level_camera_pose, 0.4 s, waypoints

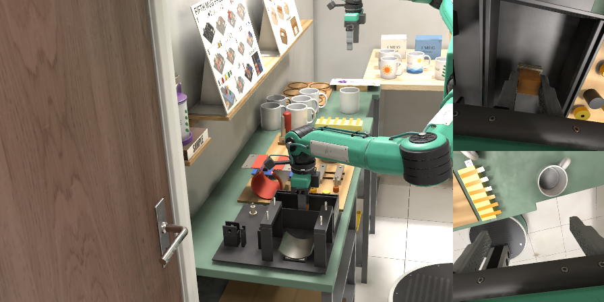R 454 542 2248, 0 100 0, 39 0 92, 110. L 160 803 1430, 0 100 0, 30 0 95, 27. Base. Camera 849, -3 39 92, 100 7 0
R614636812500600500539500592110 L540701608500600500530500595027 B500500500

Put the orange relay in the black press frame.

R613635812500600500539500592110 L540702608501600499531500595000 B500499499
